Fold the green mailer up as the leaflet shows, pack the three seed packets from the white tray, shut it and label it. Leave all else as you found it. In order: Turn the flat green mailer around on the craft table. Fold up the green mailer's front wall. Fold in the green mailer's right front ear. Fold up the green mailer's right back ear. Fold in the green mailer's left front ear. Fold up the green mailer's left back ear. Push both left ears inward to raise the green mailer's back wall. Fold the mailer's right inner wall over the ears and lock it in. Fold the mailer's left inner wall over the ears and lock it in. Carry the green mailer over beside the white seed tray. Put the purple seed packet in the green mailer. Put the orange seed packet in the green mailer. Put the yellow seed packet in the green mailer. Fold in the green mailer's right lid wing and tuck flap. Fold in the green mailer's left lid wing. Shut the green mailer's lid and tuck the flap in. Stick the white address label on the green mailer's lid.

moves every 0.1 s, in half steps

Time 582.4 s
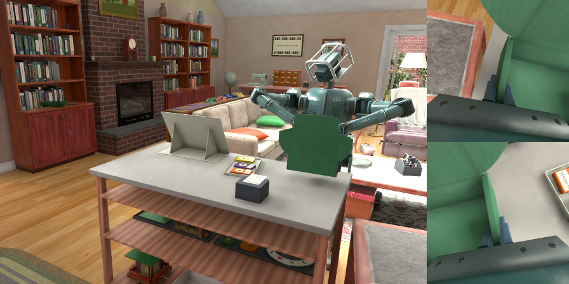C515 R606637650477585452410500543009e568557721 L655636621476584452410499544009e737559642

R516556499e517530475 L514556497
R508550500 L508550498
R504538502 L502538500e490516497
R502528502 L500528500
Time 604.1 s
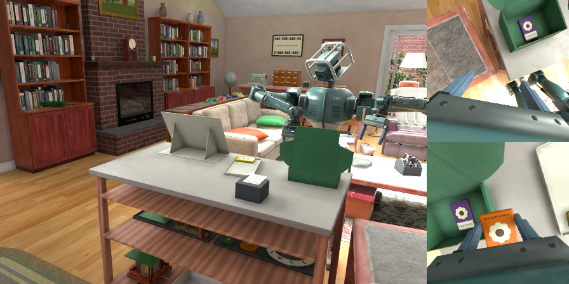C515 R609624657492599485411500546069e568553723 L701602643467593482452500588100e790560672

R591500439
R587502435e578504430
R583510437
R561530445
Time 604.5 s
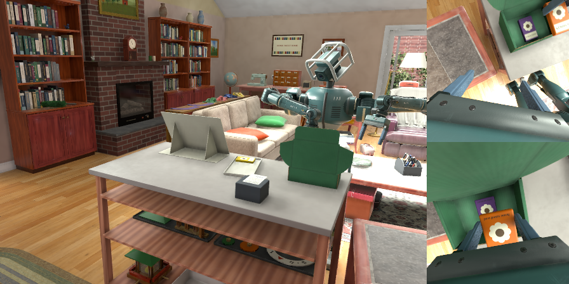C515 R628625643492599485411500545069e584555707 L701602643467593482452500588100e790560672

R534552454
R506568464
R492574472
R489566479
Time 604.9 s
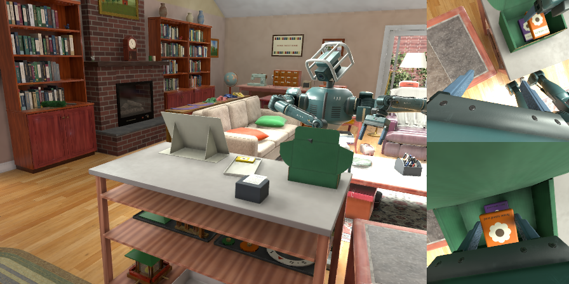C515 R632636636492599485411500545069e592565701 L701602643467593482452500588100e790560672

R491554484
R493542490e508516496
R496532498500498500513e506510498
R498516500e502504498
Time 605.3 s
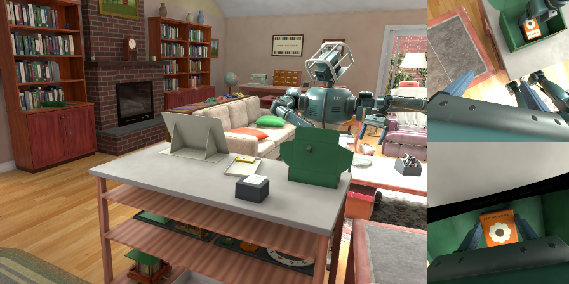C515 R630648633493599485411500545072e594570700 L701602643467593482452500588100e790560672

R500506500e502504500
Re500500500
hold
hold
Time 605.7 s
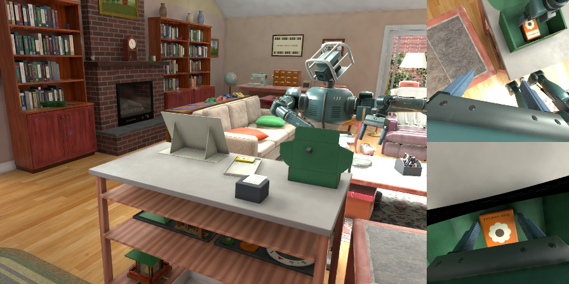C515 R630648633493599485410500545082e594570700 L701602643467593482452500588100e790560672

hold
hold
R502480506
R507458512
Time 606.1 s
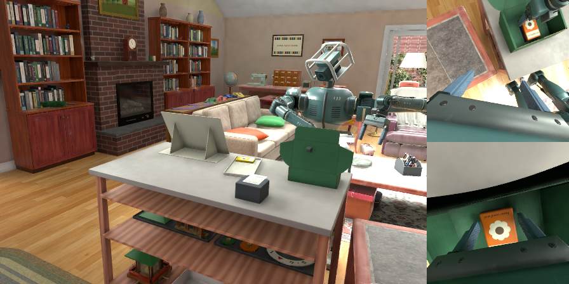C515 R631646633493599485410500545082e594569700 L701602643467593482452500588100e790560672

R511434519
R510420528
R494418536
R471430548
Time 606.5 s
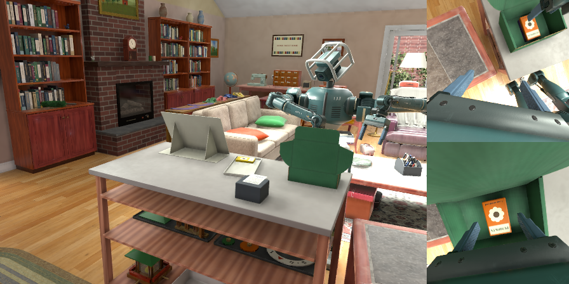C515 R632631639492599484410500545082e588560704 L701602643467593482452500588100e790560672

R443456557e435462550
R421480562e425472562
R411492563500502500500
R409496565
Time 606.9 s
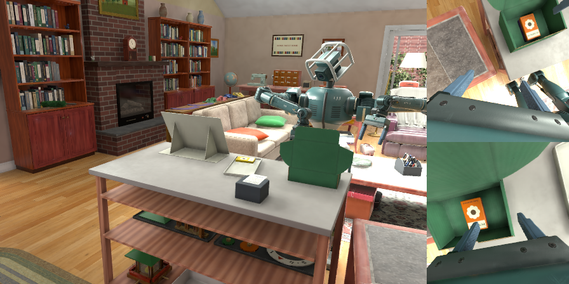C515 R614625653492598484411501545082e573554717 L701602643467593482452500588100e791560672

R409498565502506500500
R411500565502514500497e442496579
R417502565500522500500e452496577
R425506562500528500497e460500572
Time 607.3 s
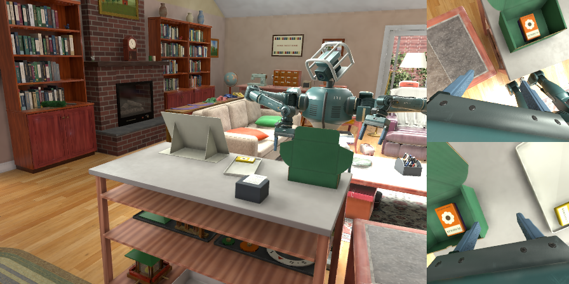C515 R596625667491598485417501555076e560553734 L701602643467593482452500588100e791560672

R435508556502534500500
R445508549502536500500
R450510545502536500500
R456510540500536500500
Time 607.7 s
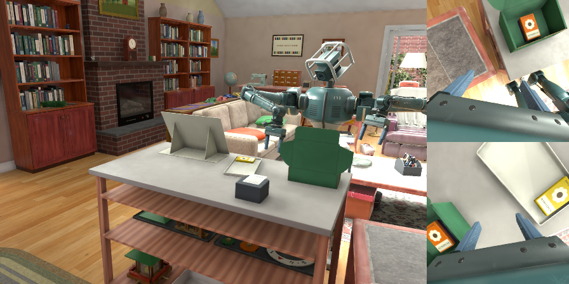C515 R585626677488599488432501573076e555555746 L701602643467593482452500588100e791560672

R460510538500538500500
R462510538500538502500
R462510538502538500500e492502532
R464510536502536500500e492500534
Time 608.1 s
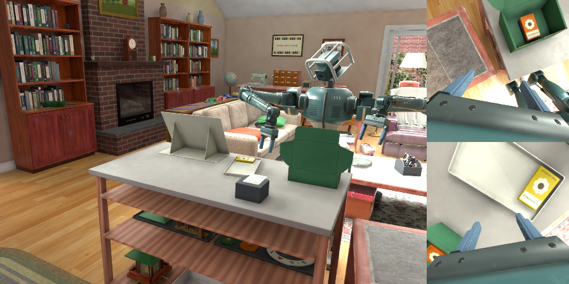C515 R576629686485599493458500591076e552556754 L701602643467593482452500588100e791560672

R464508536500536500500
R464510536500538500500
R464510536500538500500
R464510536500536500500
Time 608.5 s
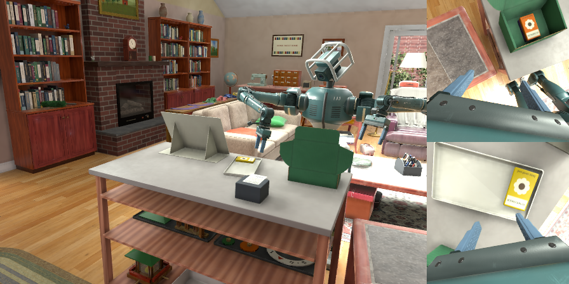C515 R568631693483599497484500599076e551558762 L701602643467593482452500588100e790560672

R464510536500536500500
R464510536500538500500
R464510536500538500500
R464510536500536500500
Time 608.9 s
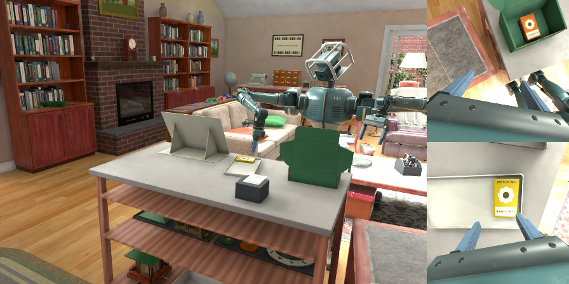C515 R562632700483599501508500600076e550561770 L701602643467593482452500588100e790560672

R468508534500532500500e500504530
R473508527502526500500e499500524
R485504515500516500500
hold
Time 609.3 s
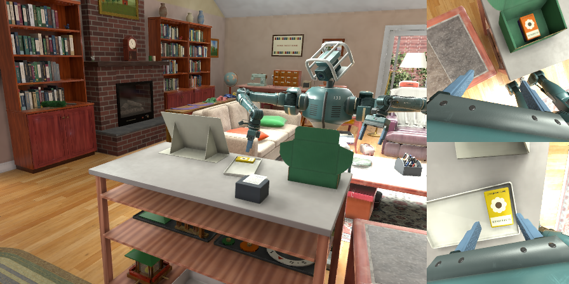C515 R556634706484599505528500596076e550561775 L701602643467593482452500588100e791560672

hold
hold
R504518500500502500500e500514494 Le498508500
R508538500500506500500
R510552499502508500500
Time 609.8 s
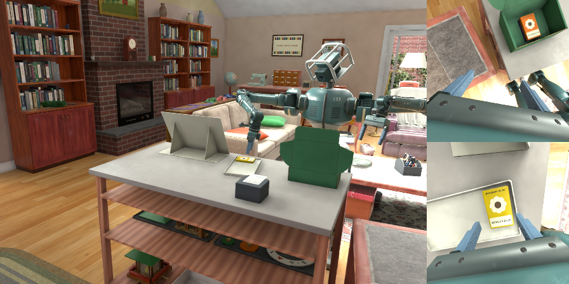C515 R557638706484599505530500596076e550564774 L701602643467593482452500588100e790561672

R510554499500508500500
R508548500
R504536500
R502530500500500500500
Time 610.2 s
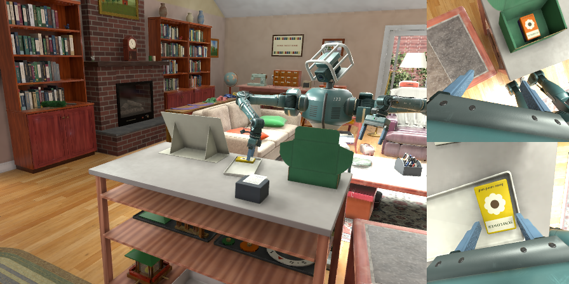C515 R559648706484599506533500594076e549566770 L701602643467593482452500588100e790561672

R500528500
R500522500500500500497
hold
R500520498494500500497
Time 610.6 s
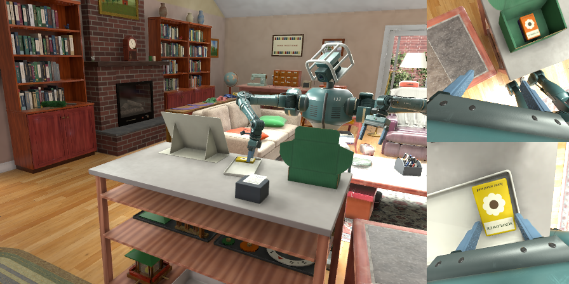C515 R559649706484598509533497594074e549567768 L701602643467593482452500588100e790561672

hold
R500520496492500502497
hold
R498520496492502500497
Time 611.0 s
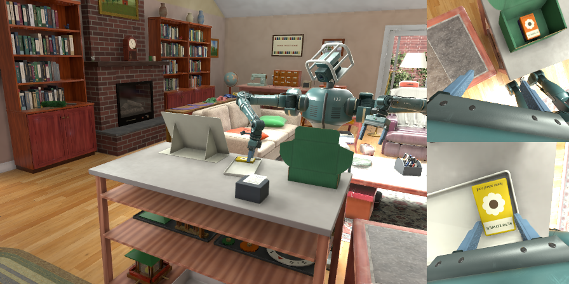C515 R559649706484598509533496594070e549567768 L701602644467593482452500588100e790561672

R498520496492502500500
hold
hold
R500508498
R500500498
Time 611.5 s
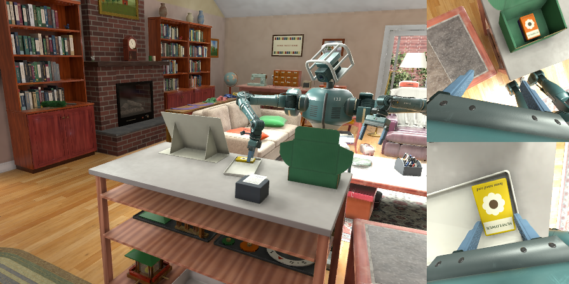C515 R559649706485598509533496594069e549567769 L701602643467593482452500588100e790561672

R497498490
R493498480494500502507
R493500484
hold
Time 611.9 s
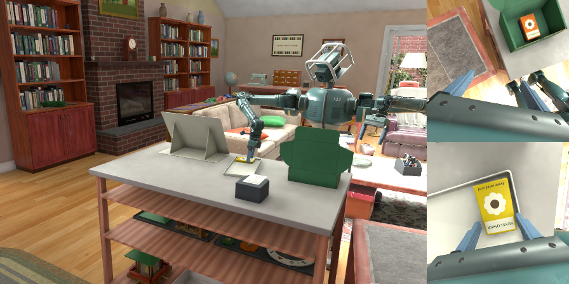C515 R558649704484598507533499594076e549567768 L701602643467593482452500588100e790561672

R500502500
R500504500
R500512500
R500520500500500500497
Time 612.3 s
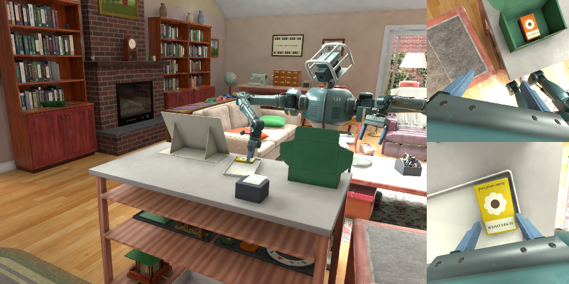C515 R558649704484598507533499594076e549567768 L701602643467593482452500588100e790561672

R500522500
R498520498496500500497
R498520498
R498520498492502500497
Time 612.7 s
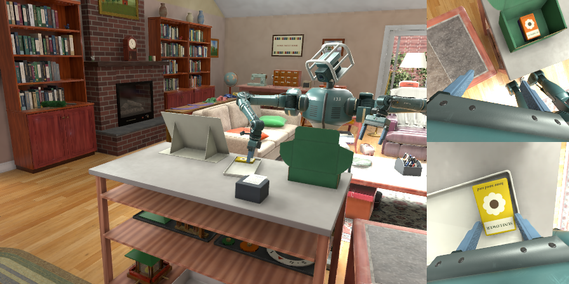C515 R558649704484598509533496594070e549567767 L701602643467593482452500588100e790561672

hold
R498520496492500502497
hold
hold
hold
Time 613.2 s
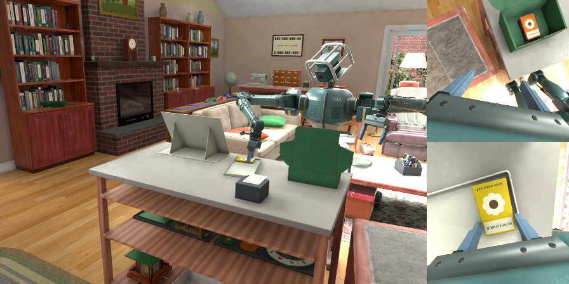C515 R558649705484598509533497594069e549567767 L701602643467593482452500588100e790561672

R498508498e500496508
R500500500
R500494500
R500490498
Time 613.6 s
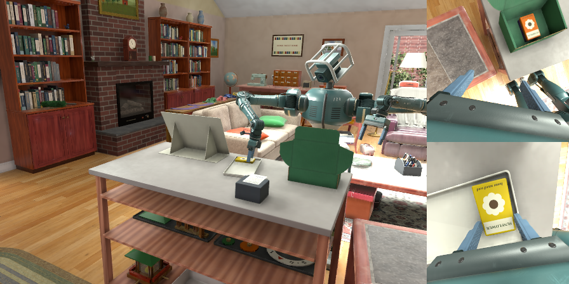C515 R558649705484598507533499594069e549566768 L700602643467593482452500588100e790561672

R500492492
R497496486
R497500482
R497502480
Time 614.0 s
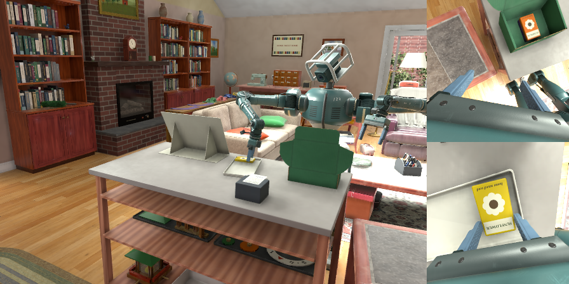C515 R558647702483598506533500594069e550566767 L701602643467593482452500588100e790561672

R497506484
R499506490
R500504496
hold
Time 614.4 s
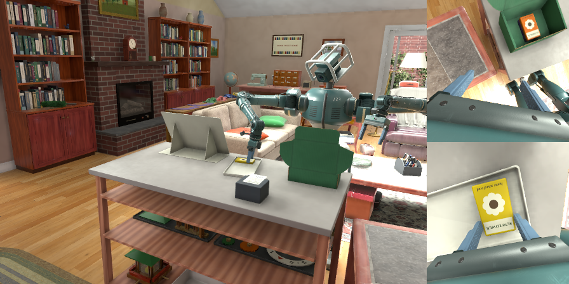C515 R558649700483598506533500594069e550566764 L701602643467593482452500588100e790561672

hold
R500502500500500500511
R500504500
hold
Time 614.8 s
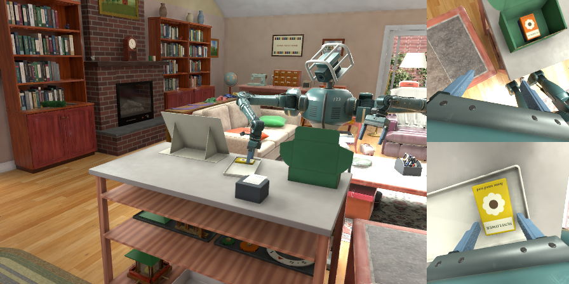C515 R558649700483598506533500594080e550566764 L701602643467593482452500588100e790561672

R498502500
R490506505
R480510509500502500500
R477512511
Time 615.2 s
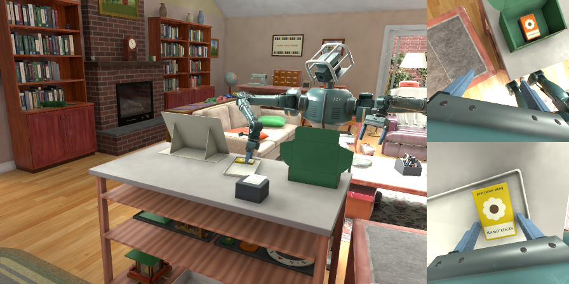C515 R555650701484598506534500594080e550567765 L701602643467593482452500588100e790561672

R476510509
R484506505
hold
hold
R500500500500500500497
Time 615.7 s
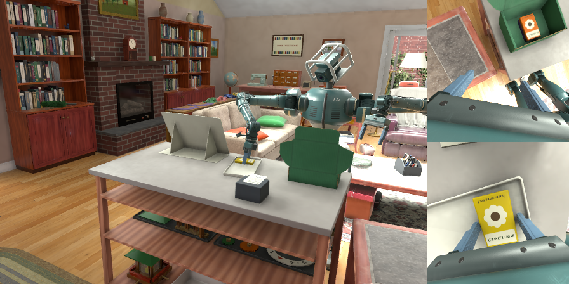C515 R553651702484598506534500594080e549567767 L701602643467593482452500588100e790561672

hold
R500500500500500500497
hold
R500500500500500500497
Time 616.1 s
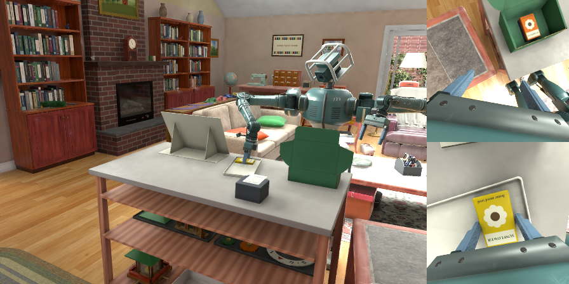C515 R553651702484598506534500594074e549567767 L701602643467593482452500588100e790561672

hold
R500500500500500500497
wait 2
R500500500500500500497
hold
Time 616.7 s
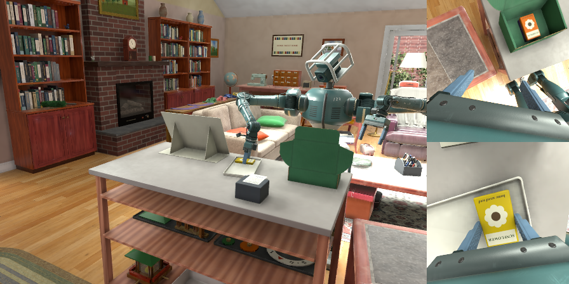C515 R553651702484598506534500594069e549567767 L701602643467593482452500588100e790561672

hold
R500480500
R502456498
R508438494500494500500e501474512
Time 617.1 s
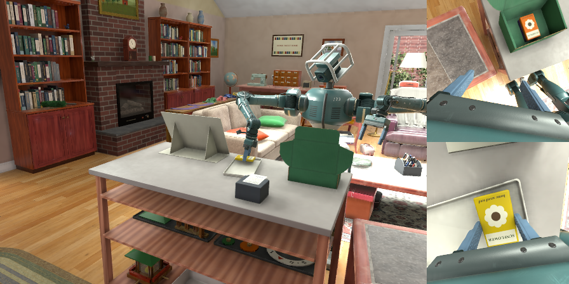C515 R553647702484598506534500594069e549566768 L700602643467593482452500588100e790561672

R515432487500486500500
R527444479500476500500
R537462472500466500500
R540476470502462500500
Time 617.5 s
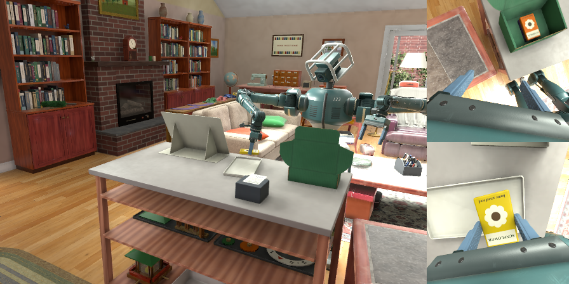C515 R558635698483598503517500598069e550562767 L701602643467593482452500588100e790561672

R540484468500462500500
R540488468500462500500
R540490468500462500500
R540488468500462500500
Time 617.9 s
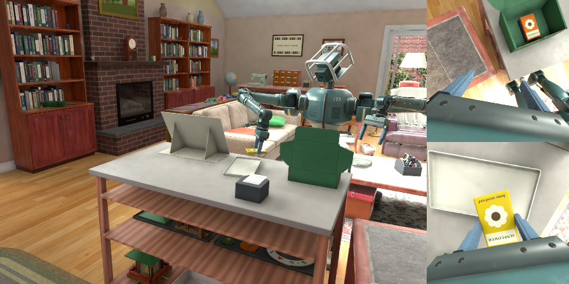C515 R567632690483598498485500599069e551560761 L701602643467593482452500588100e790561672

R538488468500462500500e506488470
R538488468500462500500e508486468
R538488470500462500500e508488470
R540488470500462500500
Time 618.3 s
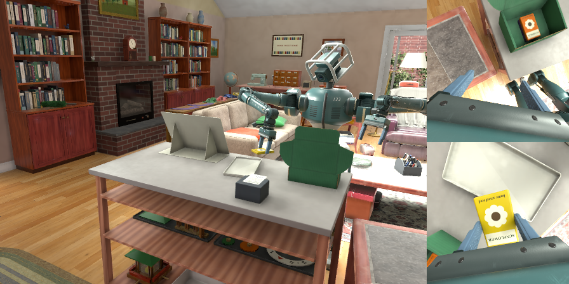C515 R576630684484598493458500591069e552558754 L701602643467593482452500588100e790561672

R540486468500460500500
R540488468500462500500
R542490468500462500500
R546488463500462500500
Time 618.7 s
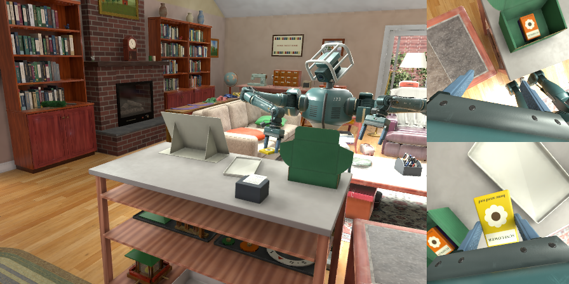C515 R585627677487598489434500575069e554557747 L701602643467593482452500588100e790561672

R550488461500462500500
R558488457500464500500e521488453
R564488452498466500500e529486444
R573490446498468500500e537488436
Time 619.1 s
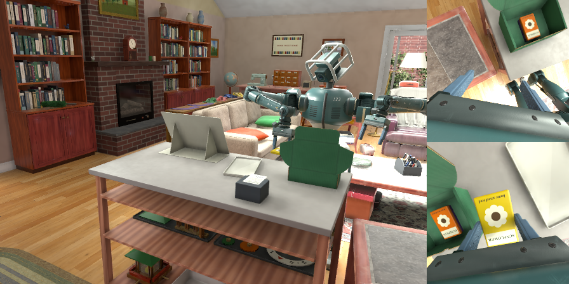C515 R597625667490598485417500555069e559555737 L701602643467593482452500588100e790561672

R583492441500472500500
R591494437500482500500
R593496437500492498500
R593500439
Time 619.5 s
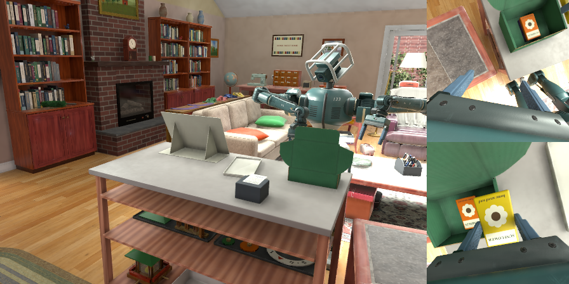C515 R614624655492599485411500545069e570555720 L701602643467593482452500588100e790561672

R591502439e576502428
R587512443e577508436
R575526450e573518444
R548550465498498500500
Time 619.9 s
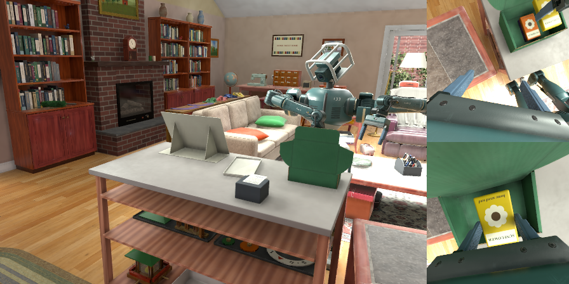C515 R634628642493599485411500545069e586557706 L701602643467593482452500588100e790561672

R523568483
R506570496
R500560500
R498544500
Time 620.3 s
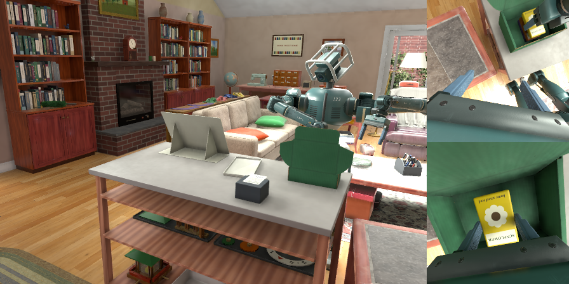C515 R635641641493599485410500544069e590565703 L701602643467593482452500588100e790561672

R500534500500500500513
R500518500
hold
hold
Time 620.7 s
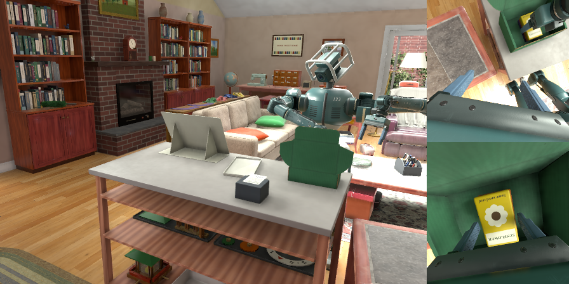C515 R635645641493599484410500545082e590568702 L701602643467593482452500588100e790561672

hold
hold
R500480500e504482498 L484492495496506496460
R500458500 L463482490490512493500
R498436502 L445474485481520491500
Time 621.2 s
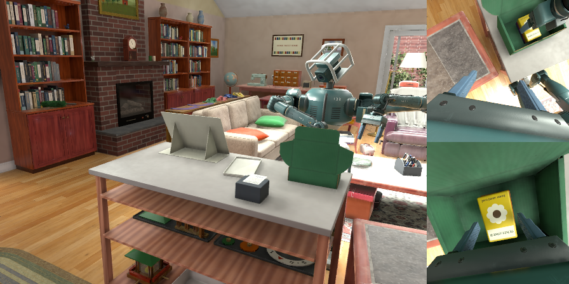C515 R635639641493599484410500544082e590564702 L695600642469593479457506590084e787557669

R496420506 L435470482477524489500
R493410518 L431468482477526487500
R488410533e472442530 L429464480477526487500
R474420543496496500500e458446540 L429464480477526487500
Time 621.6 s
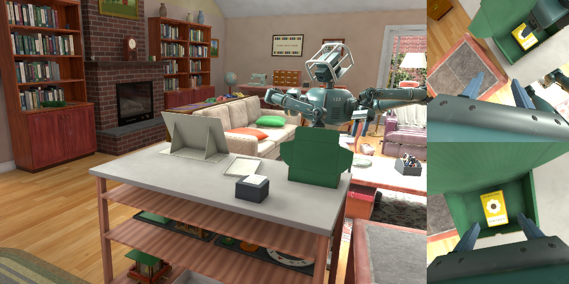C515 R633620646493598484410500544082e586554707 L681593638473591469477525594060e772544660

R465430548492492500497 L429466480477526487500
R456448538484484501500 L429468480477526487500
R449462523478478503500 L429466480477526489500
R449474511476476503497 L431466480477526489500
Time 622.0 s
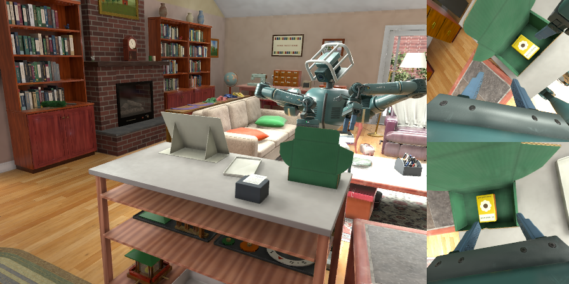C515 R623610653494595470405504532076e573548719 L665585634474587459498542591060e756535655

R450482505476476503500 L431466480477524487500
R450486501476476503497 L431466480477524487500
R450488501476476503500 L429466480477526487500e434472502
R452488501474474503497 L429466480477526487500e436474505
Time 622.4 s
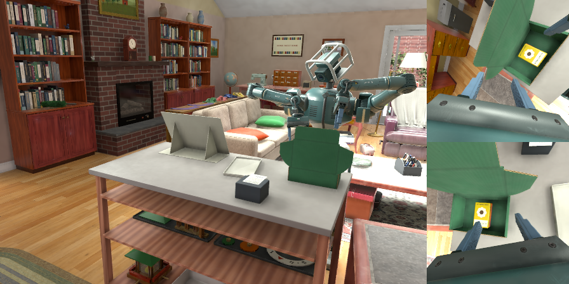C515 R613607653500588453401507513070e563550732 L650578629474582449519556581060e741529654

R452490501474474503500 L431466480477526489500e438480505
R452490501474476503497 L441472485479522491500
R452490499476476503500 L455480488484516493500
R452488499476476501497 L476488493492508496500
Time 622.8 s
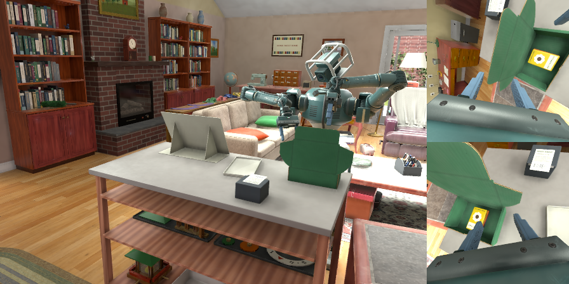C515 R603604653508578437400505493064e555555747 L639573626472577443534564569060e730526655

R452488499474476501500e478522567
R452488501474474503500
R452488501476476503500 L502500500500500500500
R456490500478478503500
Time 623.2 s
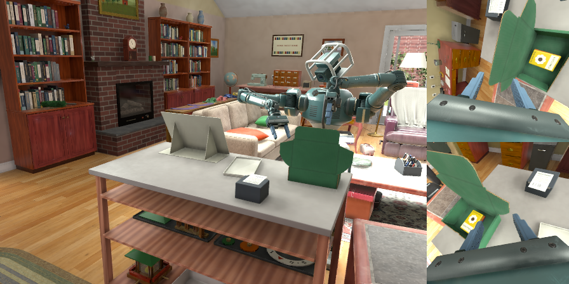C515 R593602653520565427403501475064e551560760 L639573626471577443534564569060e729526655

R466494500482482503500
R480496499488490503500
hold
hold
hold
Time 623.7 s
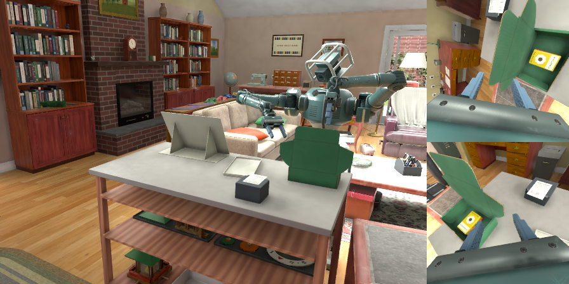C515 R589601653524560424405498469064e550563766 L639573626471577443534564569060e729526655

R500500500
R500502498 L500502498
R503510486 L495514490
R508520471502500498500 L489526479
R512528459 L484538471
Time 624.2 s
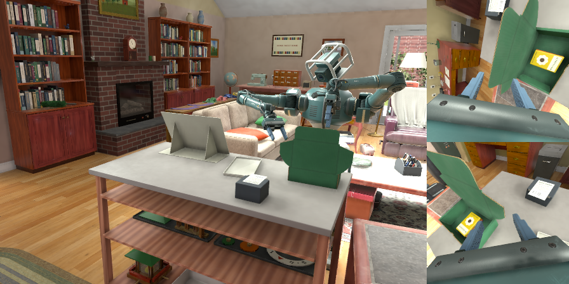C515 R590604649525560424405499468064e550563762 L637576623472577443534564569060e728527654

R514534455 L482542467
R515536453502500500500 L482546465
R513536453504498500500 L482544465e479520489
R512530457 L484540469
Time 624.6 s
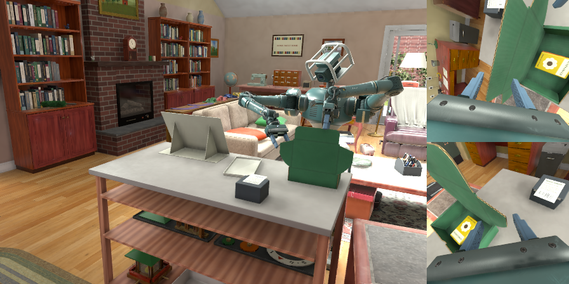C515 R593611639525562426405500468064e552565751 L633586616472577443534564569060e723533651

R510524469502502498483 L487530477498500500488
R513514489500510500500 L496520492492500504500
R516506507500518500473e504494492 L504512506486500507477
R521498515500524500500 L509508514481500511500
